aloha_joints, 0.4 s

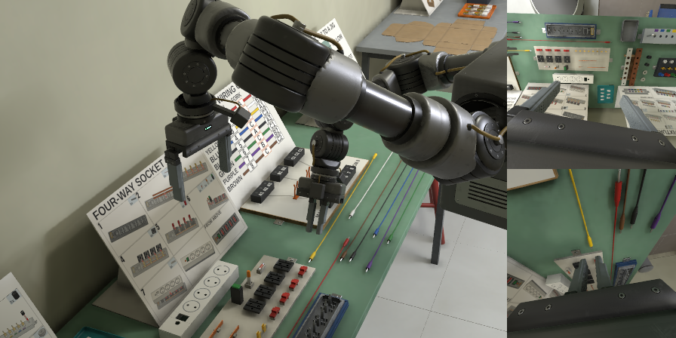R joints 70 8 -95 80 -54 0 53, 484 67 78, -12 49 -87, -97 -24 -1, 15. L joints 150 52 -142 103 -83 32 127, 450 471 429, 0 0 -100, 0 100 0, 110. Torso joints 800. Base. Camera -252 1170 998, 56 -67 -49, -78 -62 -5
[2.619, 0.899, -2.480, 1.800, -1.453, 0.559, 2.220, 1.00, 1.230, 0.142, -1.651, 1.390, -0.944, -0.004, 0.916, 0.14, 0.800, 0.000, 0.000, 0.000]

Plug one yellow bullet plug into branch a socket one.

[2.619, 0.899, -2.480, 1.800, -1.453, 0.559, 2.219, 1.00, 1.106, 0.201, -1.620, 1.313, -0.785, 0.115, 0.758, 0.14, 0.800, 0.000, 0.000, 0.000]
